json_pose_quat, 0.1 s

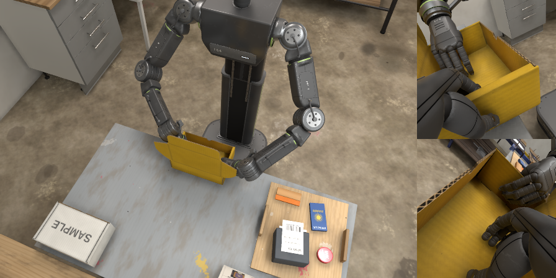R 450 -44 875, 1 0 -100, 4 100 0, 43, tips 13 12 104, 17 68 105, 3 67 105, -10 68 102, -23 70 92. L 438 112 891, -34 -1 -94, -4 100 0, 3, tips 14 -32 103, 18 -47 105, 4 -48 103, -10 -49 101, -23 -50 91. Base. Camera 1042 275 2109, -49 -20 -85, -37 93 -1
{"right": {"position": [0.450, -0.044, 0.875], "rotation": [0.005, 0.022, 1.000, 0.002], "gripper": 0.043, "thumb": [0.013, 0.012, 0.104], "index": [0.017, 0.068, 0.105], "middle": [0.003, 0.067, 0.105], "ring": [-0.010, 0.068, 0.102], "little": [-0.023, 0.070, 0.092]}, "left": {"position": [0.438, 0.112, 0.891], "rotation": [0.172, 0.017, -0.985, 0.004], "gripper": 0.003, "thumb": [0.014, -0.032, 0.103], "index": [0.018, -0.047, 0.105], "middle": [0.004, -0.048, 0.103], "ring": [-0.010, -0.049, 0.101], "little": [-0.023, -0.050, 0.091]}, "base": [0.000, 0.000, 0.000]}

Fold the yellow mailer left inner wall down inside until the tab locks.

{"right": {"position": [0.450, -0.046, 0.866], "rotation": [0.001, 0.021, 1.000, -0.005], "gripper": 0.046, "thumb": [0.015, 0.010, 0.105], "index": [0.018, 0.065, 0.105], "middle": [0.002, 0.071, 0.106]}, "left": {"position": [0.437, 0.111, 0.878], "rotation": [0.175, 0.019, -0.984, 0.003], "gripper": 0.000, "thumb": [0.020, -0.070, 0.077], "index": [0.016, -0.024, 0.093], "middle": [0.004, -0.040, 0.100], "ring": [-0.010, -0.046, 0.100], "little": [-0.023, -0.049, 0.091]}}
